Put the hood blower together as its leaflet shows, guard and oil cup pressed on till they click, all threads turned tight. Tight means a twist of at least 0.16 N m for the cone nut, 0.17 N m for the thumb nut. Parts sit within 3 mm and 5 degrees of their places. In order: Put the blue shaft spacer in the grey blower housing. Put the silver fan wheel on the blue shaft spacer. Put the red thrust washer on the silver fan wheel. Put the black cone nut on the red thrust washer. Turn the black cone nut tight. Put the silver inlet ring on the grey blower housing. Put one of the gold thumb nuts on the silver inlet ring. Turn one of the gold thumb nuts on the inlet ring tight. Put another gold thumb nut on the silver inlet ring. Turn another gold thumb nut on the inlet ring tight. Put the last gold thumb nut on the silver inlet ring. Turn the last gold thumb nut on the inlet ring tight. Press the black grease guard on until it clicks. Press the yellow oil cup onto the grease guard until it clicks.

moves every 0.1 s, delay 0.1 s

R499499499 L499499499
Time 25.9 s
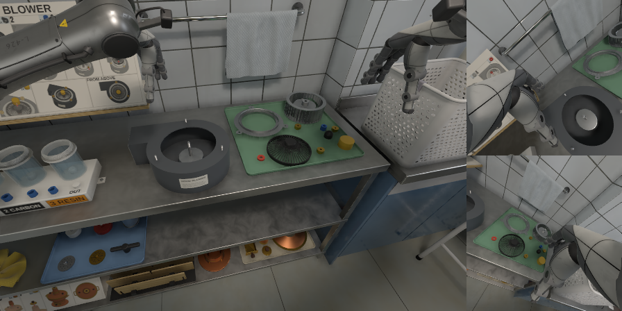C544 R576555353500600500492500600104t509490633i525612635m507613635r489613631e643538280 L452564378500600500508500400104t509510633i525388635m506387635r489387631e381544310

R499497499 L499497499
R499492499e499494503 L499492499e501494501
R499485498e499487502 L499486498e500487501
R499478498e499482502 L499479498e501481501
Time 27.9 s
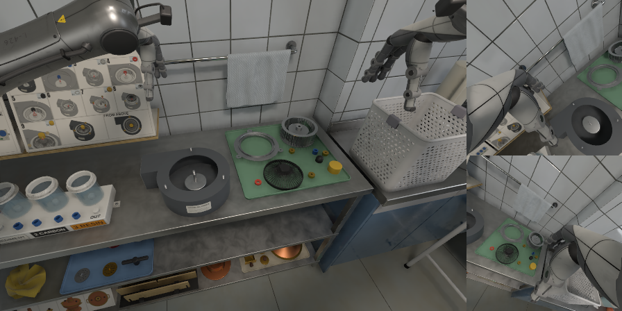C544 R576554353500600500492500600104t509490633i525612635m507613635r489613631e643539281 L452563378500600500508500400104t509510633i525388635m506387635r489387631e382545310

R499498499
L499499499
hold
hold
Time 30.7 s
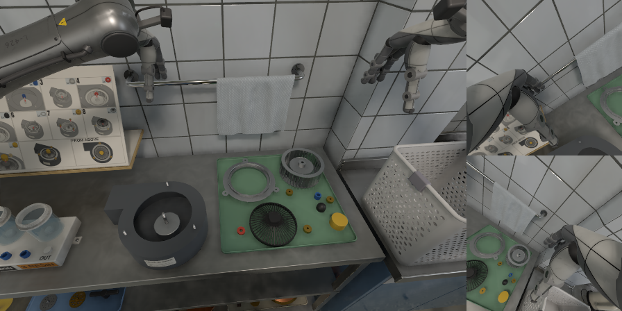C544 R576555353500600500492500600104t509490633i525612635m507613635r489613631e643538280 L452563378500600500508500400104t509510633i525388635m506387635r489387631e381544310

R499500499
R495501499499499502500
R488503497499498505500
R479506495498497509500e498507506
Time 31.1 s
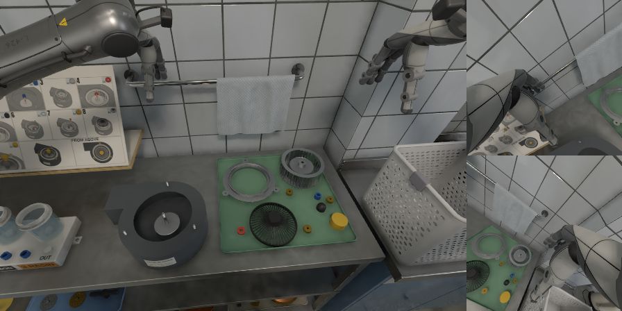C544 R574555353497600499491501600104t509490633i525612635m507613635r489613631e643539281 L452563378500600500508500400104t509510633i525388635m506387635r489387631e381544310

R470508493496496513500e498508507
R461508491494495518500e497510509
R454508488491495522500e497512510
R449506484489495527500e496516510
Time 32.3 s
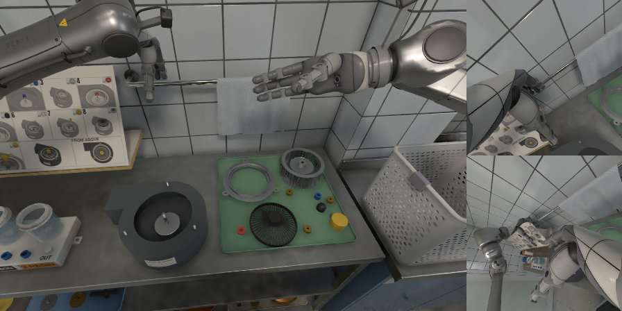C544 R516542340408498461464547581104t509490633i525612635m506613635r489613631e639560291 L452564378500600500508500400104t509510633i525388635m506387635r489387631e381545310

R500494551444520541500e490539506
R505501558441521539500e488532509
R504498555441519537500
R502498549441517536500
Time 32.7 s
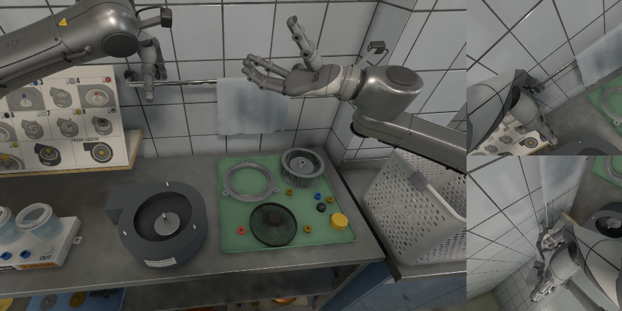C544 R517535362423437509448571547104t509490633i525612635m506613635r489613631e635573294 L452563378500600500508500400104t509510633i525388635m506387635r489387631e381544310

R500506542441517535500
R498521534441517532500
R496534524442517530500e480497524
R495541514442517530500e480495523
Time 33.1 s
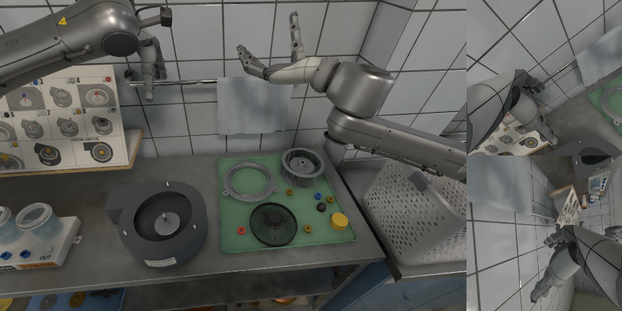C544 R519542386473455585415552500104t509490633i525612635m506613635r489613631e627575303 L452563378500600500508500400104t509510633i525388635m506387635r489387631e382544310

R497537506446517531500e481496520
R497530500450517531500e482496518
R496525494454517529500e484496516
R494524488457518527500e484497515
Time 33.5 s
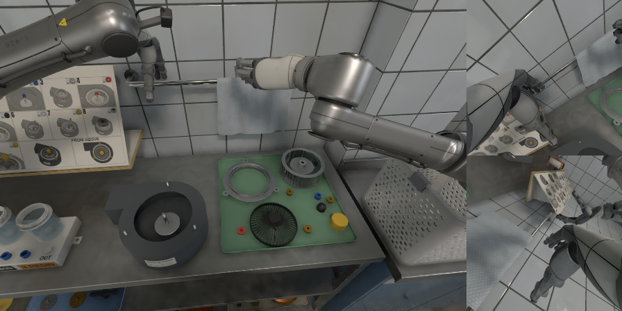C544 R519560389502525597400505500104t509490633i525612635m506613635r489613631e620575311 L452563378500600500508500400104t509510633i525388635m506387635r489387631e382544310

R493522483459519524500e484497514
R491518480462519521500e485498513
R491516477466518518500e487497511
R491513476469518515500e486498511
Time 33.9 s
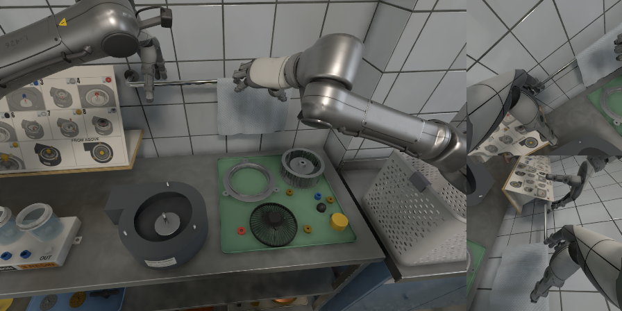C544 R516572381506576564408479534104t509490633i525612635m506613635r489613631e613574317 L452563378500600500508500400104t509510633i525388635m506387635r489387631e382544310

R493510477472517512500e487498510
R493508478475516510500e487498509
R494506479478515508500e488497508
R496504480481514505500
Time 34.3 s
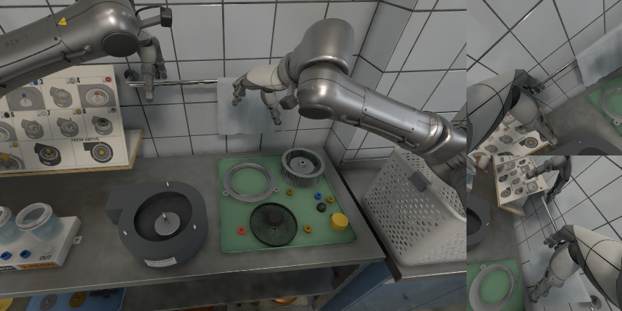C544 R513578370502596527425484564104t509490633i525612635m506613635r489613631e608573320 L452563378500600500508500400104t509510633i525388635m506387635r489387631e382544310

R497503483485512503500
R497501486488510502500
R498500488491508501500
R499500491493506500500
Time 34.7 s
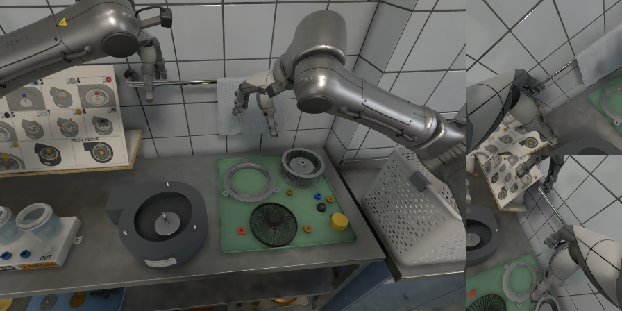C544 R512580362500600505438496578104t509490633i525612635m506613635r489613631e605571323 L452563378500600500508500400104t509510633i525388635m506387635r489387631e382544310

R500499494496504500500
hold
R500499498
hold
hold
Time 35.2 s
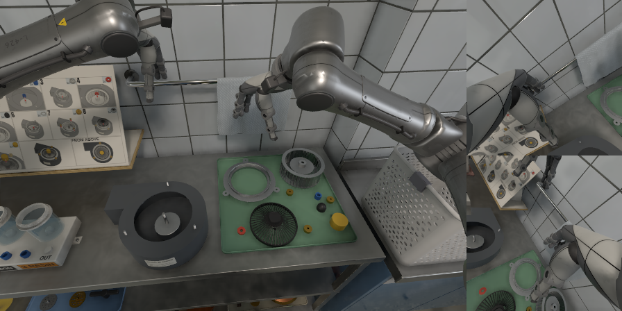C544 R511580360500600500441500581104t509490633i525612635m506613635r489613631e604571324 L452563378500600500508500400104t509510633i525388635m506387635r489387631e382544310

hold
hold
hold
R500498498
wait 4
Rr499489501
Rr499455493
Ri501500500r500437468
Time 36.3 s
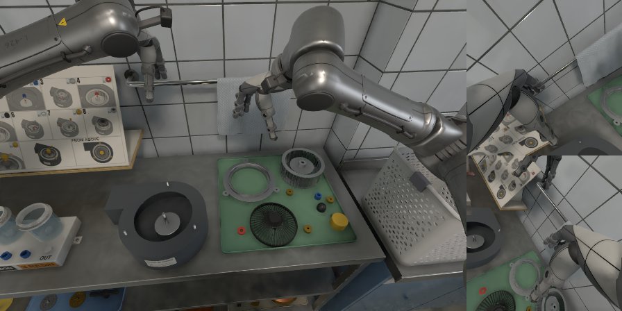C544 R511580360500600500441500581104t509490633i525612635m506613635r488611632e604570324 L452563378500600500508500400104t509510633i525388635m506387635r489387631e382544310

Rr501447444
Rr502476450
hold
Rr500500492
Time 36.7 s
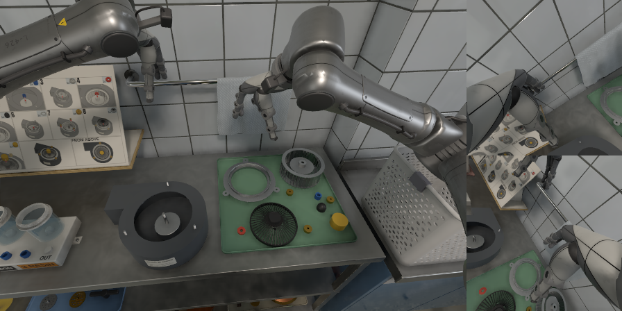C544 R511580360500600500441500581104t509490633i526612635m506613635r489543580e604570324 L452563378500600500508500400104t509510633i525388635m506387635r489387631e382544310

Rt500502501i500499500r500500498
R502501499499503500500t501506501i500496501m500496500 L496501496500501500500
R505504499499508500500t501509501i500493501m500493500 L490504493501502500500
R508509499500512500500t502510500i500490500m500490500 L482507489501503500500
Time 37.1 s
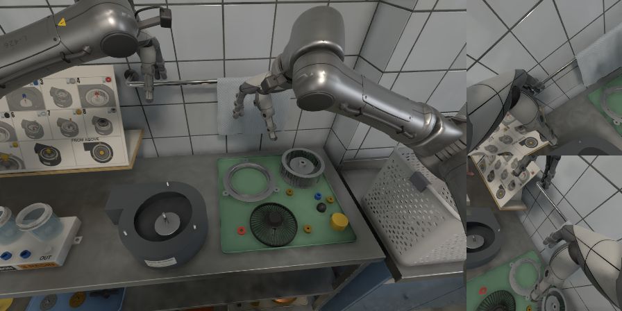C544 R512580360500600500443500582103t509492633i526610635m506612635r489543572e604571324 L452564378500600500508500400104t509510633i525388635m506387635r489387631e381544309

R510512500500516500500i500489500m500489500 L475511485500504500500
R514516501500518500500i500491499m500489500 L467514481500505500500
R517520501500519499500t500502499i500491500m500489500 L461517478500505500500
R518522501500519499500t501505500i500490500m500489500 L458519476499505500500
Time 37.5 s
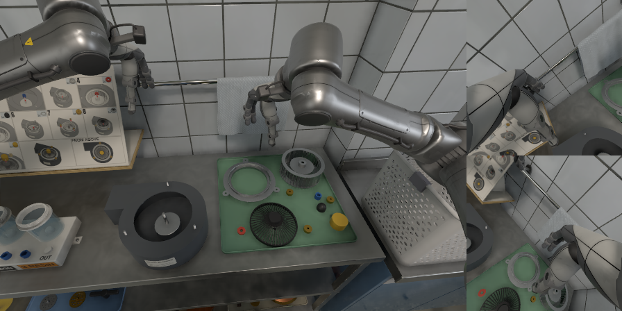C544 R516586360499600499463500593079t511502634i526597636m506598635r489543572e605574322 L441569372500600501502501400104t509510633i525388635m506387635r489387631e370548300

R518522501500519499500t501509500i500490500m500489500e510506493 L458520476499505500500
R519522501500519499500t502511500i500489500m500489500e510499494 L458520476500505500500
R520522501500519499500t502511500i500489500m500490500e510500494 L458519476500505500500
R520522501500519500500t502511500i500490500m500490500e510498494 L457519476499505500500
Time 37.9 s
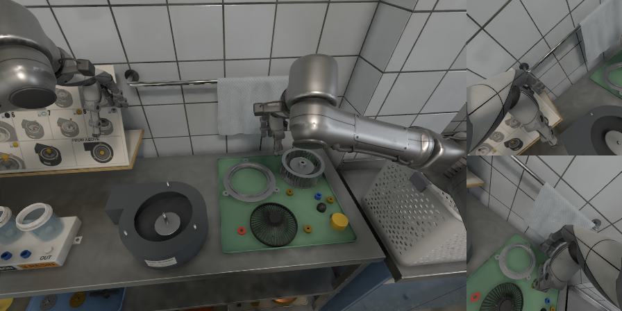C544 R525595361500600499491501600057t512511634i526585636m506584635r489543572e609577319 L423578362500600501494501400104t509510633i525388635m506387635r489387631e355551280

R520522501501519500500t502510500i500495500m500495500e508496495 L458519476499505500500
R520522501501518499500t502510500i500497500m500496500e506493497 L458519476500505500500
R519522501500518499500t500510498i499493498m500494498r500500498e505495498 L458519477500504500500
R519522502500519500500t500499500i500499500m500499500r500500499e504492499 L459519477499504500500
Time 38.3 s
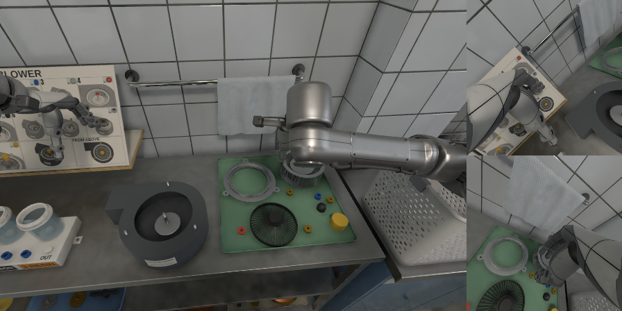C544 R533606362500600500520500598036t514524634i526575636m506575635r489543572e613575317 L404586353500600501486501401104t509510633i525388635m506387635r489387631e346547256

R520522502500519500500t500499500e504488500 L460519477499505500500
R521521502500518499500t500504500i500499500m500499500e503486501 L464516480500505500500
R520521501500518499500t502520496i499491498m500491497r500501498e502486502 L470513483500504500500
R520522501500519500500t500501500i500501500m500501500r500500501e500486503 L478510487500504500500
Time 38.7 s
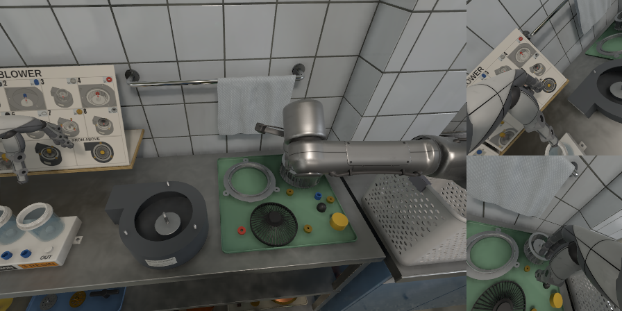C544 R541614364500600500544500590032t514525634i525574635m506574635r489543571e616570316 L388594344500600500480500402104t509510633i525388635m506387635r489387631e345535238

R520522502500519500500t499495501e500487503 L485507491500503500500
R520521502500518500500e497493503 L492503494500502500500
R520521502499518500500e497495503
R520522501500516500500e499499501
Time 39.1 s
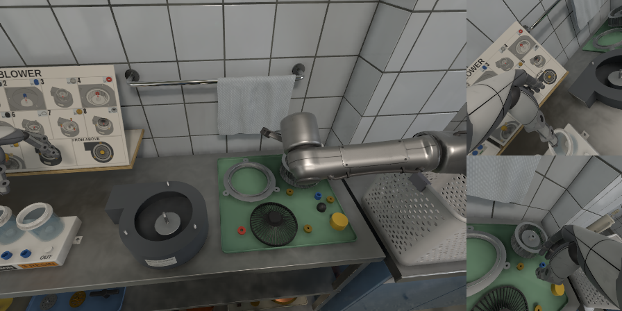C544 R549624365500600500567500574027t515530633i525573635m506573635r489543571e616565317 L379598340500600501474501403104t509510633i525388635m506387635r489387631e346529232

R520522501500512500500e501505498
R520522501500509500500e503508496
R520522501500507500500
R520521501
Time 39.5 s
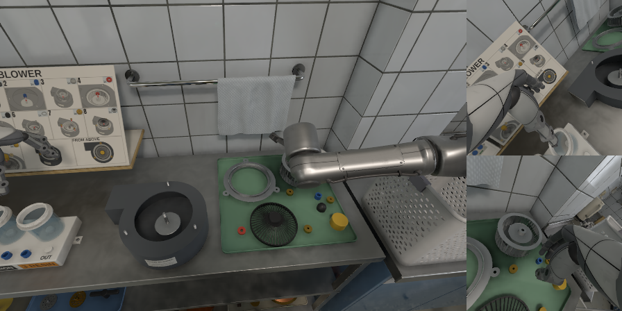C544 R558636366500600499583501556030t515528634i525574635m506574635r489543572e617566316 L378598340500600500474500404104t509510633i525388635m506387635r489387631e346529232

R520521501500501500500
R520522501
R519522502
R517519501501501500500
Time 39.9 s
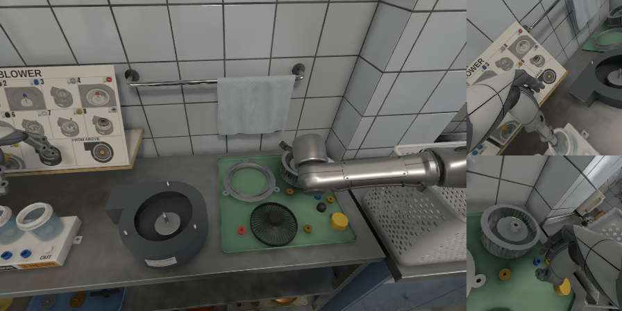C544 R567645367500600499585501553030t515528634i525574635m506574635r489543572e620570312 L379598340500600501474500404104t509510633i525388635m506387635r489387631e346529232

R515516501
R512512500
R509508500
R505505499
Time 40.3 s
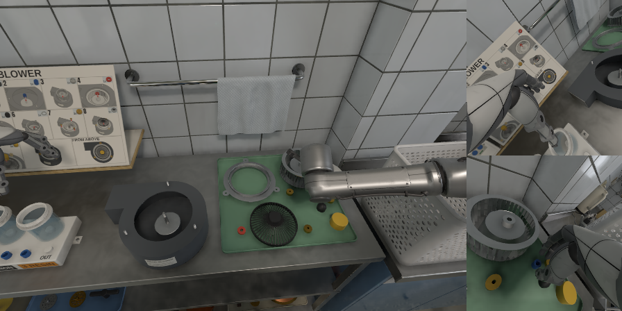C544 R573653367500600499585501553030t515528634i525574635m506574635r489543572e623573309 L378598340500600500474500404104t509510633i525388635m506387635r489387631e346529232

hold
hold
hold
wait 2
L502499498
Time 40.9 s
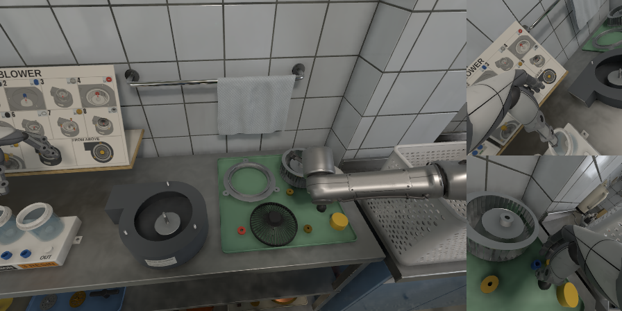C544 R574654367500600499585500553030t515528634i525574635m506574635r489543572e623574309 L379598340500600500474500404104t509510633i525388635m506387635r489387631e346529232

hold
L501499498
hold
hold
R502503499e498499502
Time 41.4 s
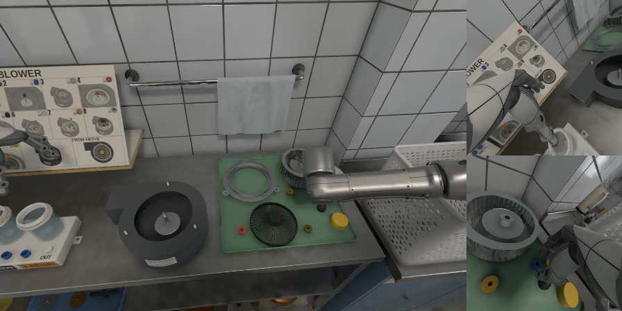C544 R574654367500600500585500553030t515528634i525574635m506574635r489543572e623574309 L379598339500600500474500403104t509510633i525388635m506387635r489387631e346529232

R503508498
R502512499
R501516499
R501513499
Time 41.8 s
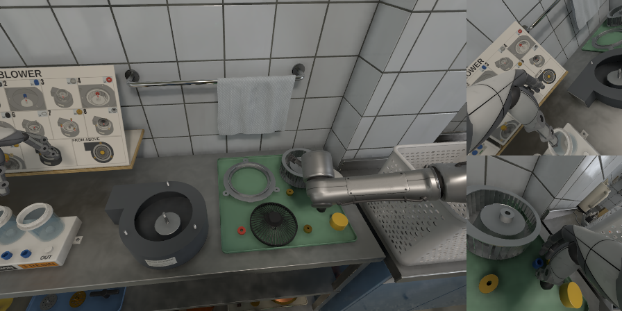C544 R575659367500600499585500553030t515528634i525574635m506574635r489543572e623575309 L379598339500600500474500404104t509510633i525388635m506387635r489387631e346529232

R501508498
hold
R500500499
hold
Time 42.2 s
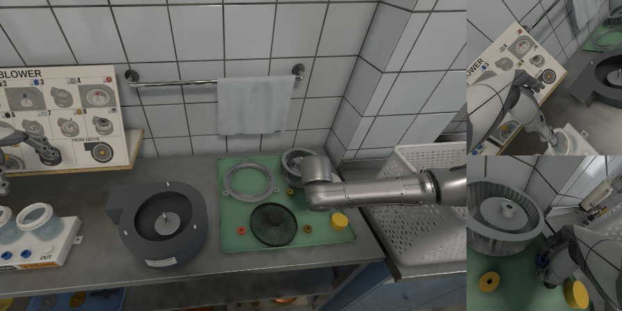C544 R575662367500600499585501553030t515528634i525574635m506574635r489543572e622578308 L379598339500600500474500403104t509510633i525388635m506387635r489387631e346529232

Rt500503500i500497500m500497500
Rt501504500i500496500m500496500
Rt501504500i500495500m500496500
Rt501504500i500495500m500496500
Ri500495500m500496500
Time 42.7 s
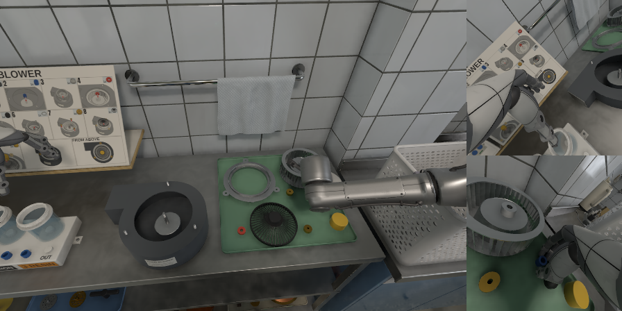C544 R575662367500600499585500553022t515532634i525570635m506570635r489543572e622578309 L379598339500600500474500404104t509510633i525388635m506387635r489387631e346529232

Rt500503500i500495500m500496500
Rt500498500i500499500m500496500
Ri500501500m500496500
Rm500496500
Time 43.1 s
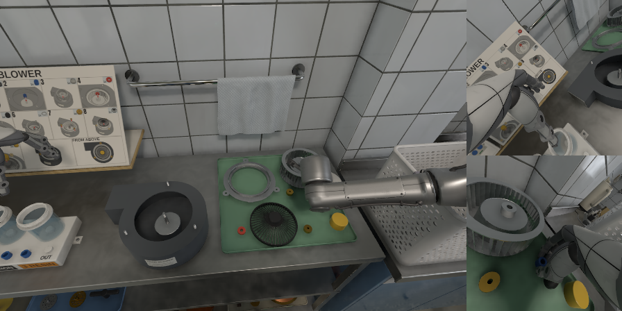C544 R575662367500600500585500553018t515532634i526567636m506565635r489543572e622578309 L379598339500600500474500404104t509510633i525388635m506387635r489387631e346529232

Rm500495500
Rm500495500
Rt500502500i500498500m500500499
Rt501508499i499496499m500499499r500501498
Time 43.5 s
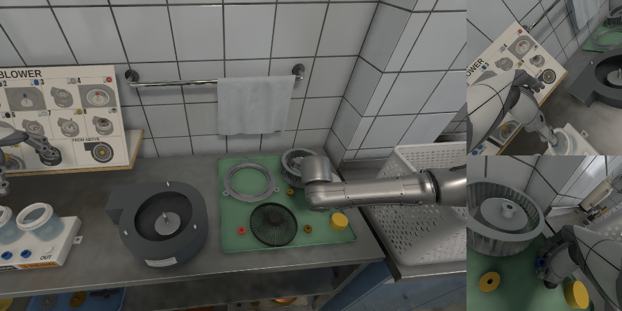C544 R575662367500600500585500553018t515530634i526568636m506561636r489543572e622578309 L379598339500600500474500404104t509510633i525388635m506387635r489387631e346529232

Rt501509498i499495498m500499498r500500497
Rt501508498m500496498r500500497
Rt500509498i500495499m500495498r500500497
Rt500510498i499494499m500494498r500500497
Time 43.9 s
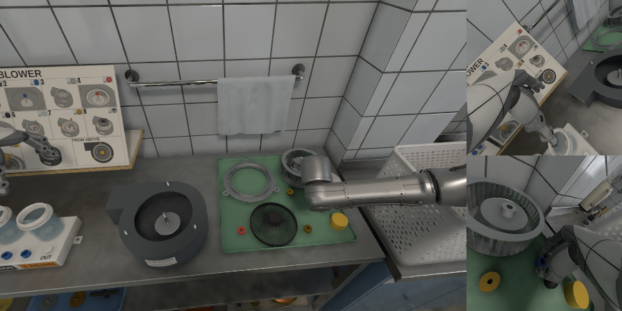C544 R575662367500600499585500553015t516533634i525566635m507562635r489543569e622578309 L379598339500600500474500404104t509510633i525388635m506387635r489387631e346529232

Rt500511497r500500497
Rt501512497i499494498m500494498r500501497
R501496499500497500500t501512497r500501497
R501490499500493500500t500511497r500501497
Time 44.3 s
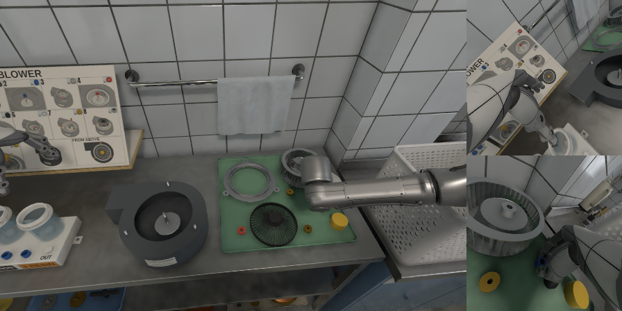C544 R575662367500600499585500553014t516533634i526565635m507562635r489544565e622578309 L379598339500600500474500404104t509510633i525388635m506387635r489387631e346529232

R496484498500489500500t500511497r500501497
R487480496500485500500t500512497
R473481493500482500500t501512497r500501498e499488505
R460485490500481500500t501512497r500501499e491494511
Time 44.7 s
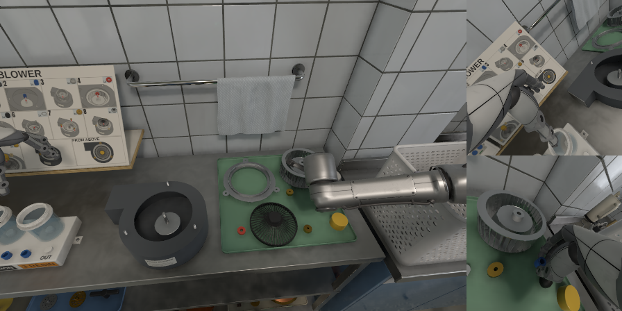C544 R572656366500600499575500566014t516533634i526565635m507561635r489545561e624574307 L379598339500600500474500404104t509510633i525388635m506387635r489387631e346529232

R452488488500481500500t501512497r500501499e485502514 L500499499
R450489487500482501500t501512496e482505515
R451490486500482501500t501512496m499494497e480504516
R450490487500482501500t500512496e477502518
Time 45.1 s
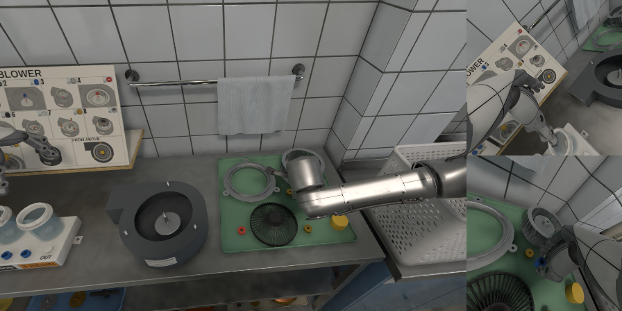C544 R550650361500600500551500586014t516533634i526565635m507561635r489546560e619573313 L379598339500600500474500403104t509510633i525388635m506387635r489387631e346529232

R450490487499482501500t500511497
R450490487500481500500t500512497i499494498
R450490487500481501500t500511497e473502517 L501499499
R450489487500482501500t500512497e471499518
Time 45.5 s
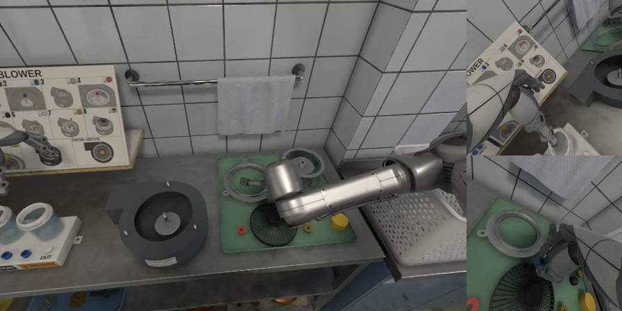C544 R527646356501600500525500597013t516533634i526565635m506561635r489546560e609574321 L379598339500600500474500403104t509510633i525388635m506387635r489387631e346529232

R451489487500482501500t501513496e470498517
R451490487499482501500t500512497e469497516
R451490487499482501500t500513496
R450489487500481501500t501515496i498493498m500493497
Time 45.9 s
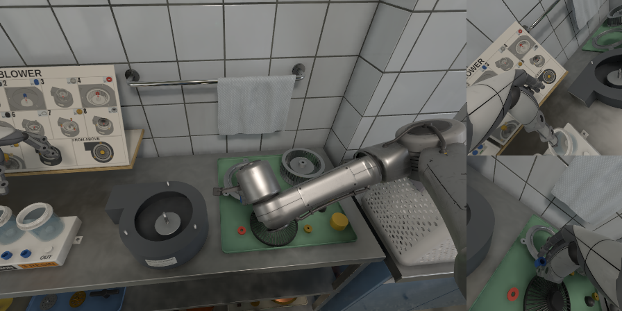C544 R505641351500600499497501600013t516533634i526565635m506561635r489546560e595574328 L379598339500600500474500403104t509510633i525388635m506387635r489387631e346529232

R450490487500481501500t501517495i498492498m500492497e465495513
R451490487500482501500t501517495e464493512
R450492486500482501500t501516495e464496510
R450495487500482501500t500516495m500492496e465497508
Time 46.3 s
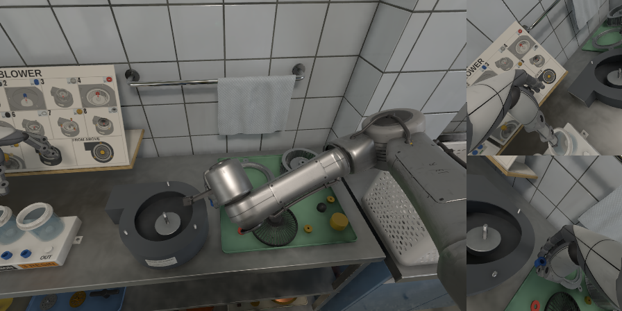C544 R485638346501600499473501596013t516534634i526565636m506561635r489546560e580572334 L379598339500600500474500403104t509510633i525388635m506387635r489387631e346529232

R451496487500481501500t500516495e463497506
R452496487500481501500t500516495e464497504
R457497489500482501500t500516495e470496503
R463497491500482502500t500516495e476495502
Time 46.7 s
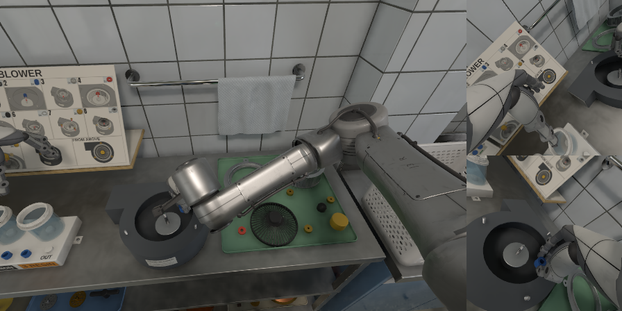C544 R461636340501600499444501583013t516534634i526565636m507561635r489546560e563570337 L379598339500600500474500404104t509510633i525388635m506387635r489387631e346529232

R473499493500483502500t500516495
R483500495500486501500t500516495
R491501497500491501500t500516495
Rt500516495
